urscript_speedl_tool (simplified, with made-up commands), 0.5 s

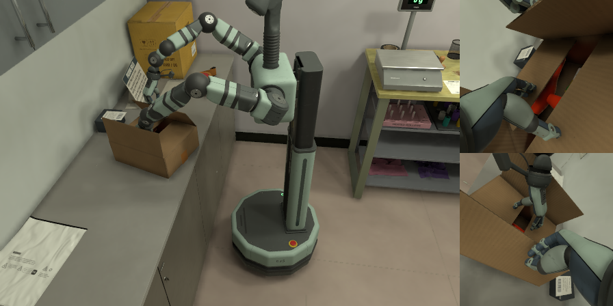R -385 863 1414, 17 97 19, -66 25 -71, 2, tips 13 31 105, 17 47 106, 3 44 104, -10 48 102. L -419 964 1281, 8 99 8, 74 0 -67, 81, tips 13 7 103, 17 -89 104, 4 -90 105, -11 -90 102. Base. Camera 1895, -3 64 76, 100 4 0

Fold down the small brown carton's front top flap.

right: speedl(in_tool([-0.004, 0.113, 0.133, -0.48, 0.00, 0.11]), a=5)
right: rq_move(239)
right: set_thumb([0.000, 0.000, 0.000])
right: set_index([0.000, 0.000, 0.000])
right: set_middle([0.001, 0.003, 0.003])
right: set_ring([0.000, 0.000, 0.000])
left: speedl(in_tool([0.000, 0.000, 0.000, 0.00, 0.00, 0.00]), a=5)
left: rq_move(0)
left: set_thumb([0.000, 0.000, 0.000])
left: set_index([0.000, 0.000, 0.000])
left: set_middle([-0.002, 0.001, 0.002])
left: set_ring([0.000, 0.000, 0.000])
set_base([0.000, 0.000, 0.000])
